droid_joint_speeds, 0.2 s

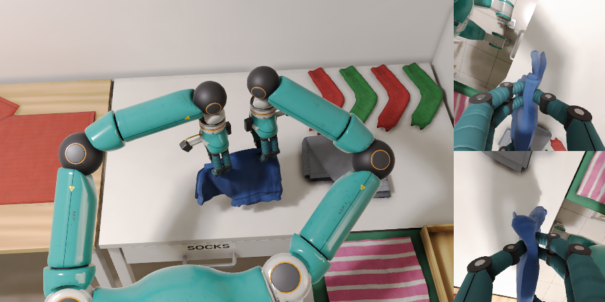R joints 143 81 -69 104 121 -114 -136, 445 -234 234, -5 -1 -100, -95 -31 5, 4, tips 0 -10 143, 12 12 145, -12 12 145. L joints 159 28 -80 74 -53 99 101, 416 -116 236, -5 -2 -100, 95 31 -5, 5, tips 0 10 143, 12 -11 145, -12 -12 146. Torso joints 266. Base. Camera -390 -62 1377, 59 -6 -80, -13 -99 -2

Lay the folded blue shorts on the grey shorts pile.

[0.00, 0.16, -0.01, 0.02, -0.03, -0.08, -0.25, 1.00, 0.000, 0.000, 0.000, 0.000, 0.000, 0.000, 0.000, 0.000, 0.000, 0.06, -0.22, -0.01, -0.22, 0.02, 0.01, 0.12, 1.00, 0.000, 0.000, 0.000, 0.000, 0.000, 0.000, 0.000, 0.000, 0.000, -0.001, 0.000, 0.000, 0.00]
